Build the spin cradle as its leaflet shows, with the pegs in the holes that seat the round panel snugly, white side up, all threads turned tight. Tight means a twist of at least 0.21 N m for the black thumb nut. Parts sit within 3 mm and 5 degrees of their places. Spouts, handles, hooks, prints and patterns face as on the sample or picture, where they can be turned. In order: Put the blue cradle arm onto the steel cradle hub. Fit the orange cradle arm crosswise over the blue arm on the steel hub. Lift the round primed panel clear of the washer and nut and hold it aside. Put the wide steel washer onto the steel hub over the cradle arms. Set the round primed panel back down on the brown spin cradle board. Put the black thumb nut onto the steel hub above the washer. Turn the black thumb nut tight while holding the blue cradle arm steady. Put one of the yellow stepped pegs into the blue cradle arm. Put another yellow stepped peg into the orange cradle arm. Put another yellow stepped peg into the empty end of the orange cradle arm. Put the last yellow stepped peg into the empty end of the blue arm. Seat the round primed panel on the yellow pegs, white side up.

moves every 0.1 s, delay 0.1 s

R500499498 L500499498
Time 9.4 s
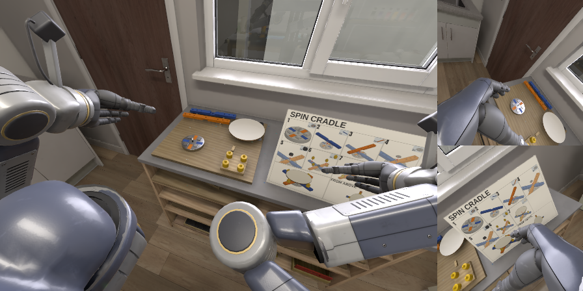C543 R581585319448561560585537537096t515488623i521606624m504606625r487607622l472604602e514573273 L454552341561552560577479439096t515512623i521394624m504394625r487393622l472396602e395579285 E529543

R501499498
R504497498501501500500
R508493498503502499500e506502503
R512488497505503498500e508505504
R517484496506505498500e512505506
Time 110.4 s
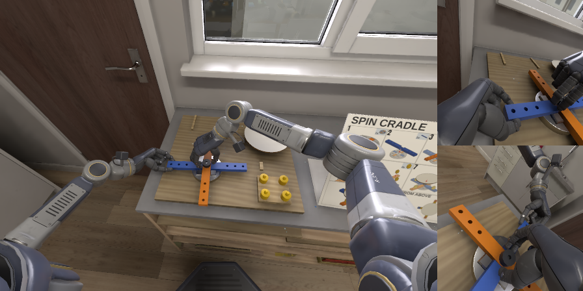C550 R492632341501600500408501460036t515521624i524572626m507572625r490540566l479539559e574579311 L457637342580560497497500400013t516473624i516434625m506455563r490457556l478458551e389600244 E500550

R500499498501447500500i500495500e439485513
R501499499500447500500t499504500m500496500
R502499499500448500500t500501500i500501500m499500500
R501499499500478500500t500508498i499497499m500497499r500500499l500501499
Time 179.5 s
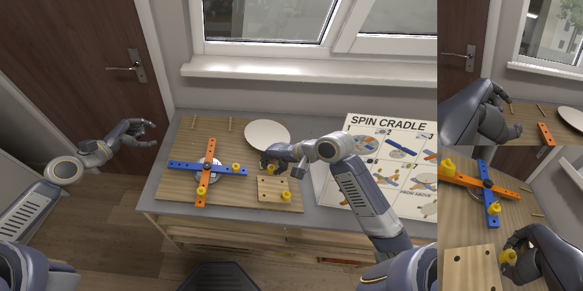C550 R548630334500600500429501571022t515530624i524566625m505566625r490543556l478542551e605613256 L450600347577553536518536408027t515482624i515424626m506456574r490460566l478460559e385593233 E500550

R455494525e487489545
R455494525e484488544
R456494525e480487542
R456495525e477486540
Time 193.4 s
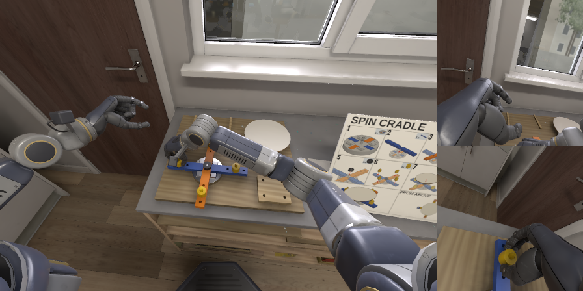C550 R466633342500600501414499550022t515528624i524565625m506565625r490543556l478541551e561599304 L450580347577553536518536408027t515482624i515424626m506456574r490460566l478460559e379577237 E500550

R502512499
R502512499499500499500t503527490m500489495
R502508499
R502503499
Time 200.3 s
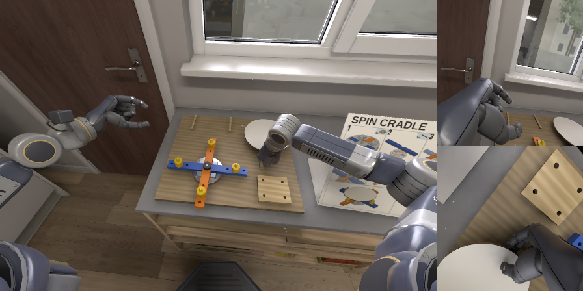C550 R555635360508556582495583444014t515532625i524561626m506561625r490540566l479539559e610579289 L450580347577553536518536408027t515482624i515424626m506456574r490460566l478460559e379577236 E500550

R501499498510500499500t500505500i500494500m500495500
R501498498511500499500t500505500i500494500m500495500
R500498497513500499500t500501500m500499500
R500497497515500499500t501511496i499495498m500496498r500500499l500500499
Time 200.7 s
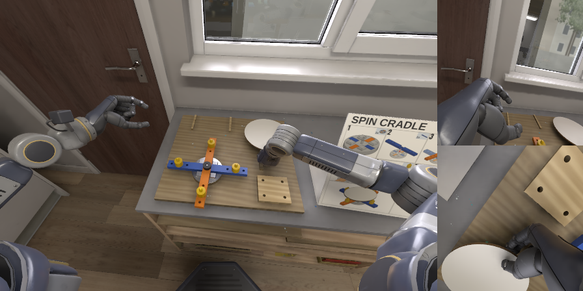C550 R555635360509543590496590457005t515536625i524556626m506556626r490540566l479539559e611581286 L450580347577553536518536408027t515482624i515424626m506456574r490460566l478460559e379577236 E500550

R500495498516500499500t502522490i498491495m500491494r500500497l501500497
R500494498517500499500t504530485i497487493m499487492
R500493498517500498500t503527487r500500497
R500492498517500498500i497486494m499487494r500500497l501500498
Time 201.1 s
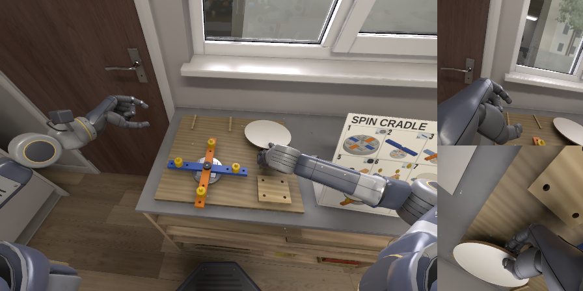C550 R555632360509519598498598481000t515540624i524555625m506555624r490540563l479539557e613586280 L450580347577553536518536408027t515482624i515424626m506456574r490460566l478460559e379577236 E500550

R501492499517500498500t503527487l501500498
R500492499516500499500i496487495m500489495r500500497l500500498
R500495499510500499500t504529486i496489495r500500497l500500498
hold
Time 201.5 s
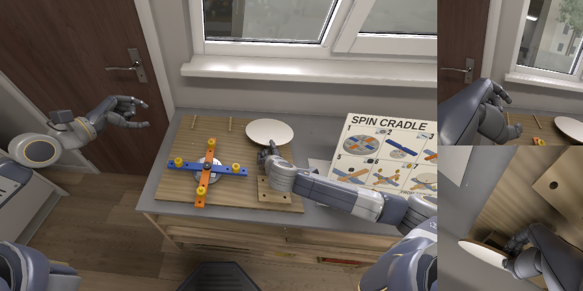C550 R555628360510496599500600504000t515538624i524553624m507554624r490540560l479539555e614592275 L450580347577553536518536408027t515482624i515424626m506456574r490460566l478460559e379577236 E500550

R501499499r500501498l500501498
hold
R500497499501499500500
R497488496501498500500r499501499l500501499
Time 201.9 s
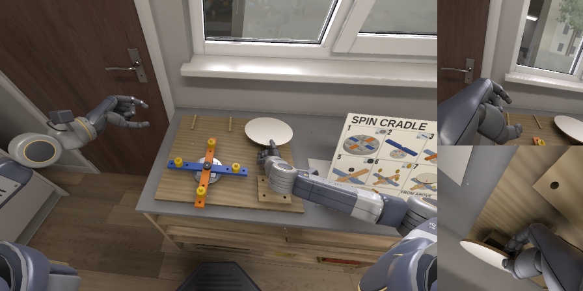C550 R555627360509495599501600505000t515538624i524553624m507554624r491540558l479540552e614592274 L450580347577553536518536408027t515482624i515424626m506456574r490460566l478460559e379577236 E500550

R492479492500496500500
R487471488500494500500
R482469484501491501500r500501499l500501499
R476476480501488501500
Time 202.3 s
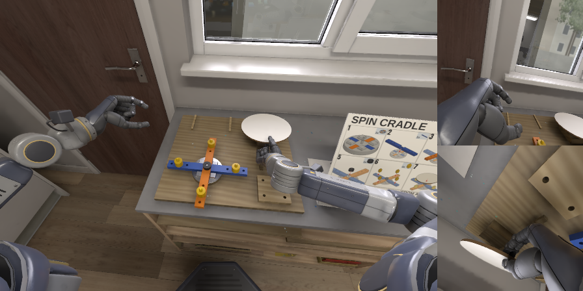C550 R550618356502495600500600505000t515538624i524553624m507554624r490541557l478541552e615588275 L450580347577553536518536408027t515482624i515424626m506456574r490460566l478460559e379577236 E500550

R472486476501486501500
R468494473501485501500i497489496r500502499
R467498472502484501500
R466499471501483501500
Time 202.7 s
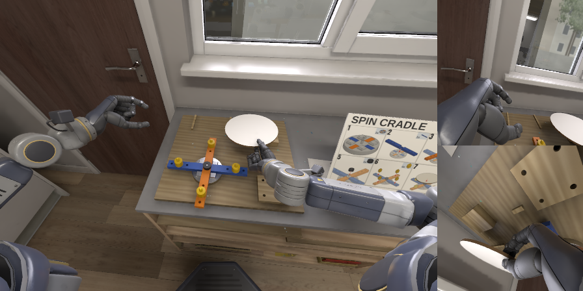C550 R536613345480494598497600506001t515538624i523554625m508554624r490543556l478542551e617584275 L450580347577553536518536408027t515482624i515424626m506456574r490460566l478460559e379577236 E500550

R466500471501483501500
R466501472501483501500e497503503
R466503472501483501500
R468507474501484501500
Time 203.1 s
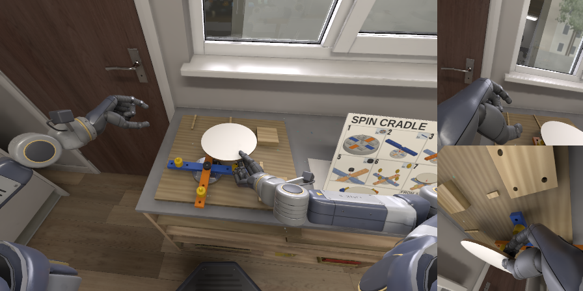C550 R520613333456493589494600505001t515538624i523554625m507554624r490543556l478542551e617584276 L450580347577553536518536408027t515482624i515424626m506456574r490460566l478460559e379577236 E500550

R471512476501486501500
R478515482501489501500
R486514487500493501500
R494508493500496500500
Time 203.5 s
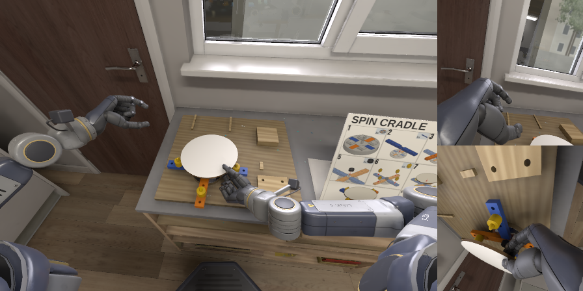C550 R508619323439491579492600505001t515538624i523554625m507554624r490543556l478542551e613589278 L450580347577553536518536408027t515482624i515424626m506456574r490460566l478460559e379577236 E500550

hold
hold
R500499499m498490496
R500499499500500501500
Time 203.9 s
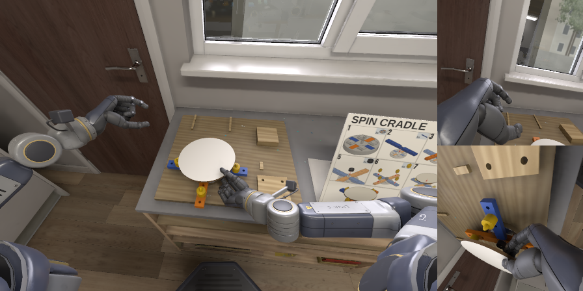C550 R507620322438491578492600505001t515539624i523554625m507554624r490543556l478542551e613588279 L450580347577553536518536408027t515482624i515424626m506456574r490460566l478460559e379577236 E500550

R500501499
R500504499501500500500
R500506499500500499500
R500508499t505530485
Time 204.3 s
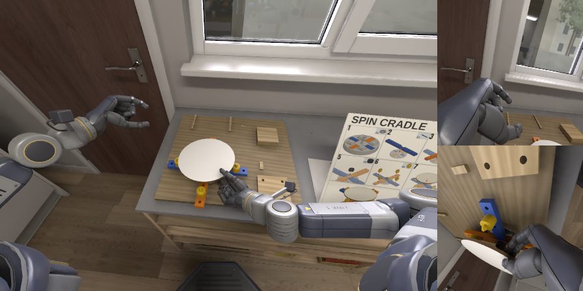C550 R507622322438492578493600505001t515538624i523554625m506554624r490543556l478542551e613589279 L450579347577553536518536408027t515482624i515424626m506456574r490460566l478460559e379577236 E500550

R500509499500500498500
R500508498499500498500
R500508498498500499500e498502500
R501508499498500499500e498501501
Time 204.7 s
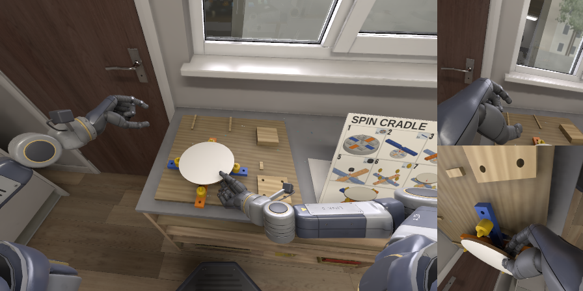C550 R506625322438494578495600503000t515539624i523554625m506554624r490543556l478542551e612590279 L450580347577553536518536408027t515482624i515424626m506456574r490460566l478460559e379577236 E500550

R501507499497500498500e498498505
R501506499496500497500e497496507
R501505500497500497500
R500504499498500498500
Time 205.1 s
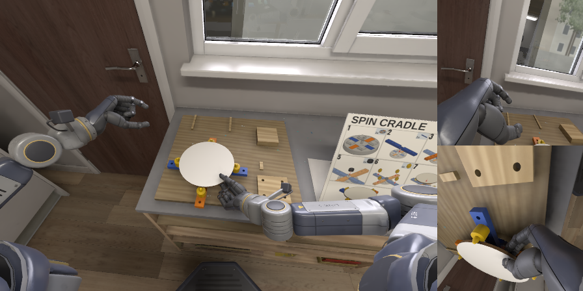C550 R507630322438501578499600498000t515539624i523554625m507555625r490543556l478542551e611589282 L450580347577553536518536408027t515482624i515424626m506456574r490460566l478460559e379577236 E500550

R500503499498500499500
R501502499
hold
hold
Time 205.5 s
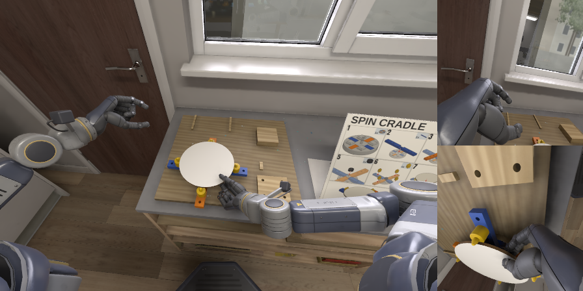C550 R506630323437503578500600496000t515539624i523554625m507554625r490543556l478542551e610589283 L450580347577553536518536408027t515482624i515424626m506456574r490460566l478460559e379577237 E500550

R501501498498501498500t502515495i499494498m499495498
R501499498496501497500t500501500i500500501m500499500
R501499498495500497500t500499500i500502500m500501500
R501499497495500496500t500498500i500503500m500503500
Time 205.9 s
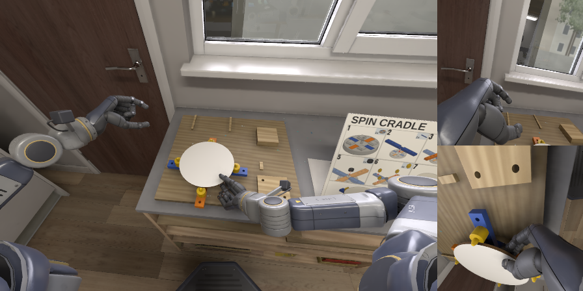C550 R507630322438508578503600492003t515537625i523555626m506555625r490543556l478542551e610587285 L450580347577553536518536408027t515482624i515424626m506456574r490460566l478460559e379577237 E500550

R501498497495500496500t500497499i500504499m500504499
R502498496495500496500t500497499i500505500m500505500r500499502l500499501
R506498492496500496500t500497500r500496504l501497503
R510498488496500497500i501503500r500499505l500499504
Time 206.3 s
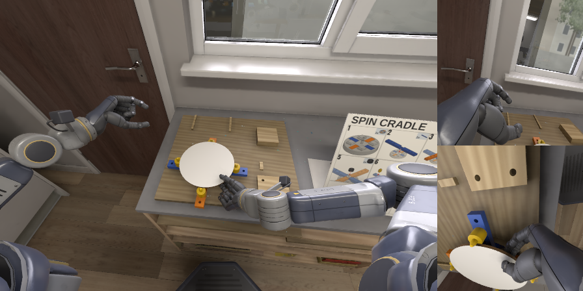C550 R507630321439518577509598485011t515534624i523559625m506560625r490543557l478541551e608582290 L450580347577553536518536408027t515482624i515424626m506456574r490460566l478460559e379577236 E500550

R513497484495500496500m500501500r500499503l500499503
R514494482494500495500t500496500i501504500m500505500r500501505l500501504
R509484488493500495500t500489500i500511500m500512500l501499504
R503473496493500495500l501499504e496471513
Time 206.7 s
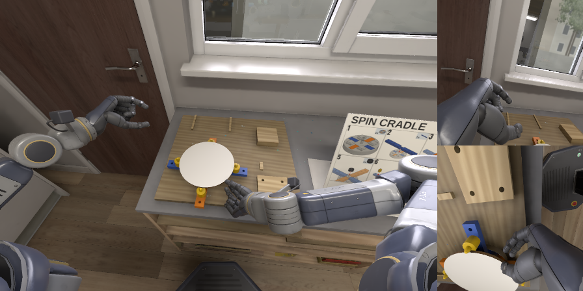C550 R513626314441530575516595475022t515528624i524565625m506566625r490541563l478540557e610573291 L450580347577553536518536408027t515482624i515424626m506456574r490460566l478460559e378577236 E500550

R500462499492500493500r500500502e491464517
R500454499491500492500i500503500r500499501e490457516
R500451498490500492500r500499501e488455512 Le500500501
R500452497490501492500r500499501
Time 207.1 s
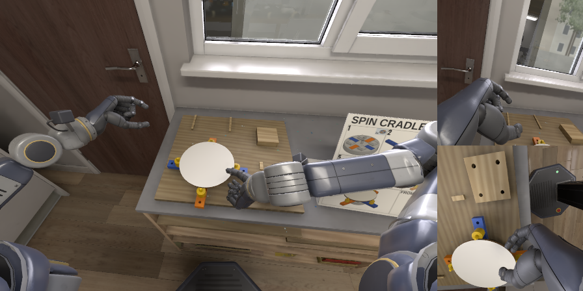C550 R513608313445546569527589463036t515521624i524572625m506573625r490541565l479539559e606555297 L450580347577553536518536408027t515482624i515424626m506456574r490460566l478460559e379577236 E500550

R500459497491500494500
R500469498493500495500
R500483499
R500494500
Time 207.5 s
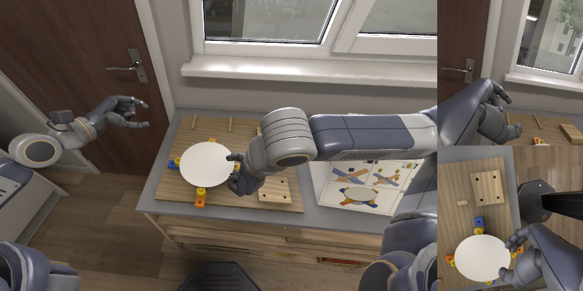C550 R513595313449557564534582454037t515521624i524573625m506573625r490540566l479539559e602546300 L450580347577553536518536408027t515482624i515424626m506456574r490460566l478460559e379577236 E500550

hold
R501500499500500500500
hold
R501500499
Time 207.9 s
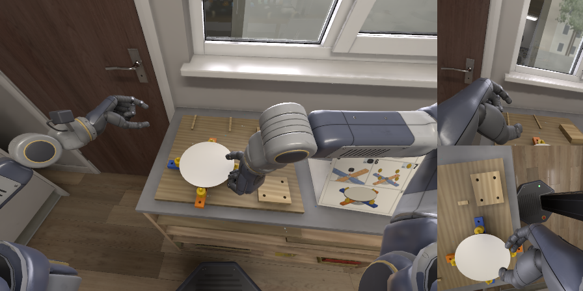C550 R513595313449557564534582454037t515521624i524573625m506573625r490540566l479539559e601546300 L450580347577553536518536408027t515482624i515424626m506456574r490460566l478460559e379577236 E500550

hold
hold
hold
hold
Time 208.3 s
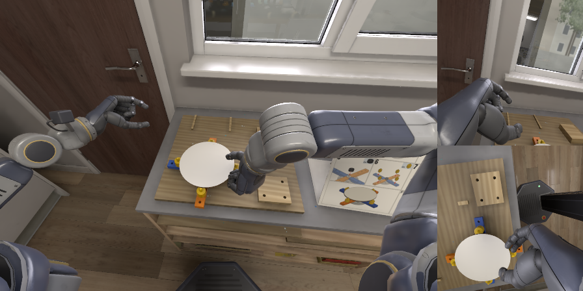C550 R513595313449557564534582454037t515521624i524573625m506573625r490540566l479539559e602546299 L450580347577553536518536408027t515482624i515424626m506456574r490460566l478460559e379577236 E500550

done
